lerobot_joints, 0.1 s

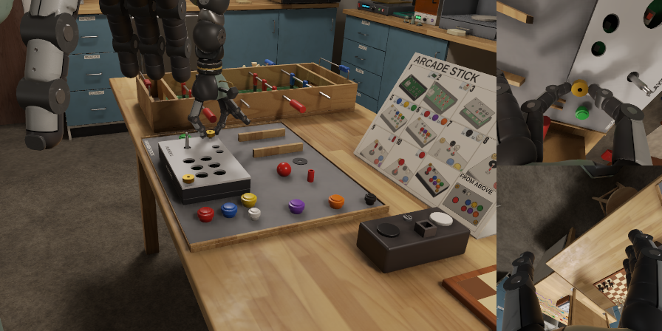R joints -39 139 48 111 -73 32 61, 493 -265 417, 0 0 -100, 0 100 0, 126, tips 0 -75 145, 23 74 147, 0 74 147, -23 74 147. L joints 47 89 -83 111 -56 -12 160, 317 492 79, 0 0 -100, -61 -79 0, 22, tips 0 22 145, 23 -100 131, 0 -18 147, -23 -103 129. Torso joints 852. Base. Camera 655 -545 507, -20 88 -44, 97 23 2
{"right_j1.pos": -39.1, "right_j2.pos": 139.0, "right_j3.pos": 48.4, "right_j4.pos": 110.9, "right_j5.pos": -73.1, "right_j6.pos": 32.2, "right_j7.pos": 60.9, "right_grip.pos": 100, "right_thumb_x.pos": 0.0, "right_thumb_y.pos": -75.3, "right_thumb_z.pos": 145.1, "right_index_x.pos": 23.0, "right_index_y.pos": 73.6, "right_index_z.pos": 146.7, "right_middle_x.pos": 0.0, "right_middle_y.pos": 73.6, "right_middle_z.pos": 146.7, "right_ring_x.pos": -23.0, "right_ring_y.pos": 73.6, "right_ring_z.pos": 146.7, "left_j1.pos": 47.5, "left_j2.pos": 89.5, "left_j3.pos": -82.8, "left_j4.pos": 111.2, "left_j5.pos": -56.5, "left_j6.pos": -12.3, "left_j7.pos": 160.1, "left_grip.pos": 18, "left_thumb_x.pos": 0.0, "left_thumb_y.pos": 21.7, "left_thumb_z.pos": 144.8, "left_index_x.pos": 23.0, "left_index_y.pos": -100.1, "left_index_z.pos": 131.5, "left_middle_x.pos": 0.0, "left_middle_y.pos": -18.2, "left_middle_z.pos": 146.7, "left_ring_x.pos": -23.0, "left_ring_y.pos": -102.5, "left_ring_z.pos": 129.3, "t1.pos": 852.1, "forward.pos": 0.0, "left.pos": 0.0, "turn_left.pos": 0.0}

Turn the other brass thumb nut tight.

{"right_j1.pos": -39.1, "right_j2.pos": 139.0, "right_j3.pos": 48.4, "right_j4.pos": 110.9, "right_j5.pos": -73.1, "right_j6.pos": 32.2, "right_j7.pos": 60.9, "right_grip.pos": 100, "right_thumb_x.pos": 0.0, "right_thumb_y.pos": -75.3, "right_thumb_z.pos": 145.1, "right_index_x.pos": 23.0, "right_index_y.pos": 73.6, "right_index_z.pos": 146.8, "right_middle_x.pos": 0.0, "right_middle_y.pos": 73.6, "right_middle_z.pos": 146.8, "right_ring_x.pos": -23.0, "right_ring_y.pos": 73.6, "right_ring_z.pos": 146.8, "left_j1.pos": 47.0, "left_j2.pos": 89.3, "left_j3.pos": -82.2, "left_j4.pos": 111.0, "left_j5.pos": -56.7, "left_j6.pos": -12.2, "left_j7.pos": 143.8, "left_grip.pos": 5, "left_thumb_x.pos": 0.0, "left_thumb_y.pos": 20.9, "left_thumb_z.pos": 144.6, "left_index_x.pos": 23.0, "left_index_y.pos": -102.4, "left_index_z.pos": 129.5, "left_middle_x.pos": 0.0, "left_middle_y.pos": -13.2, "left_middle_z.pos": 145.7, "left_ring_x.pos": -23.0, "left_ring_y.pos": -102.9, "left_ring_z.pos": 129.1, "t1.pos": 852.1, "forward.pos": 0.1, "left.pos": -0.1, "turn_left.pos": 0.0}
